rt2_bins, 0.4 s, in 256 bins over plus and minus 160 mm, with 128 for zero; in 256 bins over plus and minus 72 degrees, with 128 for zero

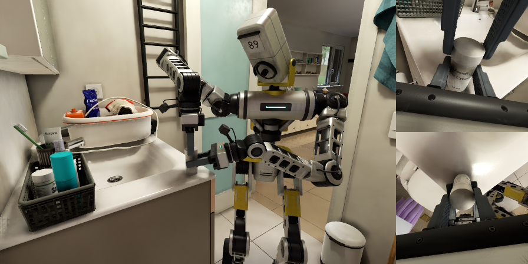R 372 -287 85, 0 0 -100, -97 -26 0, 41. L 372 -288 42, 12 -96 -26, -99 -13 0, 37. Camera 955 -129 297, -94 -22 -25, -22 98 -2

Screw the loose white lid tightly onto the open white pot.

0 127 128 127 128 128 92 184 128 128 128 128 128 128 192
